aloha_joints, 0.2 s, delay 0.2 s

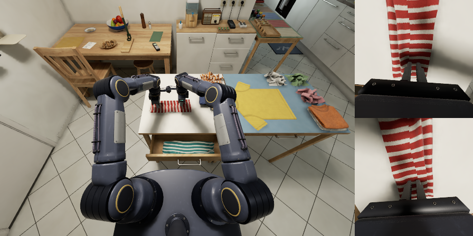R joints -11 79 9 44 -32 64 -61, 649 -29 856, 4 0 -100, 100 0 4, 12. L joints -4 68 2 59 -27 55 -70, 632 137 856, 4 -1 -100, -100 1 -4, 12. Torso joints 570. Base. Head 0 56. Camera 46 0 1572, 56 0 -83, 0 -100 0
[-0.063, 1.183, 0.039, 1.032, -0.471, 0.968, -1.230, 0.11, -0.197, 1.372, 0.153, 0.761, -0.564, 1.124, -1.071, 0.11, 0.570, 0.000, 0.000, 0.000, -0.001, 0.979]

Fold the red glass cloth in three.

[-0.053, 1.196, 0.038, 1.036, -0.472, 0.957, -1.232, 0.06, -0.189, 1.379, 0.149, 0.778, -0.566, 1.104, -1.067, 0.06, 0.570, 0.000, 0.000, 0.000, -0.002, 0.979]
